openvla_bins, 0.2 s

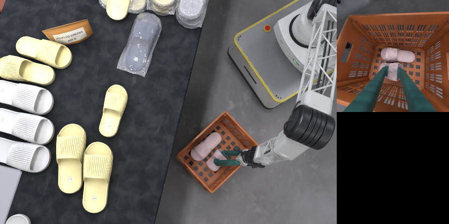R 333 291 1943, -29 16 94, 70 -64 32, 42. Camera 2092, 0 -19 -98

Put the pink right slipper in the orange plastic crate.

127 132 151 128 128 128 45
